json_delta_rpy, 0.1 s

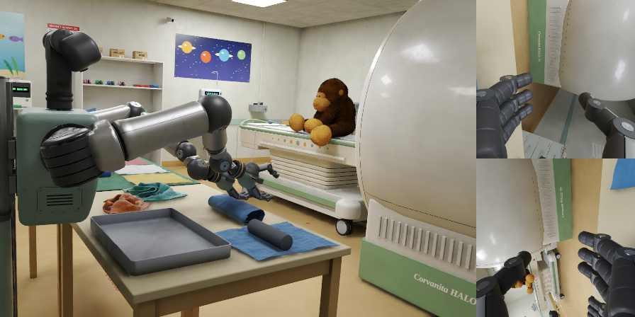R 755 106 923, 90 12 -41, -41 -4 -91, 61, tips 0 -42 145, 23 37 147, 0 37 147, -23 37 147. L 737 250 896, 94 12 -30, 30 3 95, 60, tips 0 40 145, 23 -38 147, 0 -38 146, -23 -38 147. Base. Camera 14 -1173 1233, 42 89 -15, 91 -42 5

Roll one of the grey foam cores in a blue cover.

{"right": {"position": {"x": -0.2, "y": 0.5, "z": -6.2}, "rotation": {"roll": 0.4, "pitch": -2.2, "yaw": -0.1}, "grip": 0.47, "thumb": {"thumb_x": 0.0, "thumb_y": 1.0, "thumb_z": 0.0}}}
